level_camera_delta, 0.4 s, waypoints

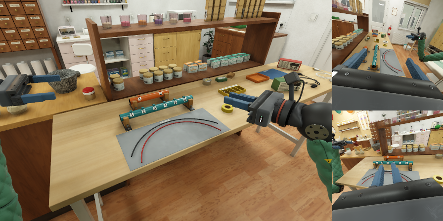R 194 253 438, -69 12 71, 71 -7 70, 21. L -347 229 470, 93 7 35, 35 5 -94, 110. Camera 1340, 0 56 83, 100 0 0

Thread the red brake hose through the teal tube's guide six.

R439525513504452479499 L500500500500500500500
